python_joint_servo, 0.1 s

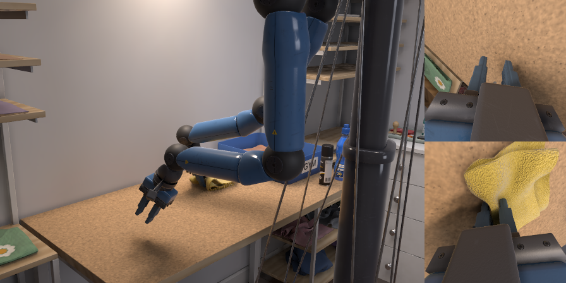R joints -2 18 57 -23 -85 31, 490 -292 24, -15 -40 -91, -40 -81 42, 17. L joints -11 -11 98 -6 -58 -78, 472 161 72, 50 0 -86, -86 1 -50, 29. Torso joints 776. Base. Camera -192 1171 615, 39 -88 -26, -91 -41 1
right.servo_j([-0.027, 0.313, 0.990, -0.404, -1.487, 0.546])
right.gripper.move(0.017)
left.servo_j([-0.190, -0.186, 1.711, -0.110, -1.007, -1.359])
left.gripper.move(0.029)
torso.move(0.776)
base.move(0.000, 0.000, 0.000)

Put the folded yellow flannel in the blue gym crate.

right.servo_j([-0.009, 0.277, 1.104, -0.376, -1.536, 0.499])
right.gripper.move(0.012)
left.servo_j([-0.190, -0.187, 1.712, -0.110, -1.007, -1.359])
